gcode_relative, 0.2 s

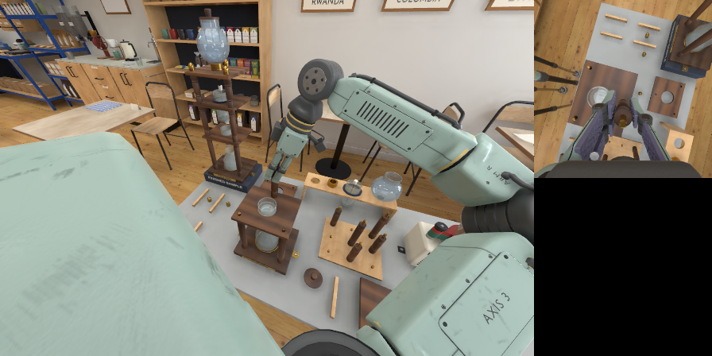R 482 331 298, -22 26 -94, 76 65 0, 22. Base. Head 48 42. Camera 212 62 615, 50 55 -67, 74 -67 0

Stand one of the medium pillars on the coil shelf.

G91 G1 X0.0 Y0.0 Z0.0 A0.0 B0.0 C0.0 S36.6
